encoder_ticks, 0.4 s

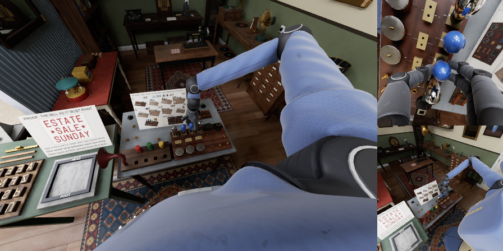R joints 90 44 -120 116 -62 -15 151, 624 -240 121, 5 0 -100, 99 15 5, 27, tips 0 -24 176, 15 26 178, -15 24 177. Torso joints 861. Base. Head -20 54. Camera 123 -32 890, 54 -20 -82, -34 -94 0
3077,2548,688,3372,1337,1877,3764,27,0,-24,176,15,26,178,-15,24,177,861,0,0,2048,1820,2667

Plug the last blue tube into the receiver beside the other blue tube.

3075,2550,691,3372,1335,1878,3763,12,0,9,161,15,-2,168,-15,0,168,859,0,0,2048,1820,2667
